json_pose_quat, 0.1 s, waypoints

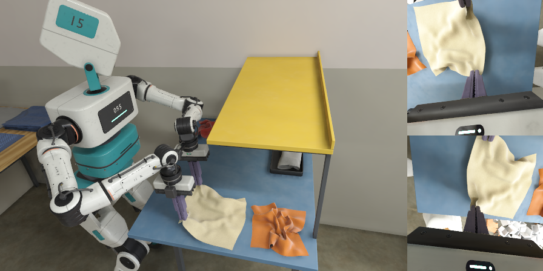R 487 -192 73, 9 0 -100, 99 10 9, 2. L 470 -10 77, 10 1 -100, -99 -11 -10, 2. Base. Camera 887 -815 841, -36 77 -52, 92 37 -9
{"right": {"position": [0.487, -0.192, 0.073], "rotation": [0.031, 0.669, 0.742, 0.031], "gripper": 0.002}, "left": {"position": [0.470, -0.010, 0.077], "rotation": [0.036, -0.743, 0.668, -0.034], "gripper": 0.002}, "base": [0.000, 0.000, 0.000]}

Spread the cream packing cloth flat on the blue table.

{"right": {"position": [0.458, -0.161, 0.107], "rotation": [0.060, 0.667, 0.740, 0.062], "gripper": 0.000}, "left": {"position": [0.439, 0.025, 0.111], "rotation": [0.068, -0.740, 0.666, -0.059], "gripper": 0.004}}
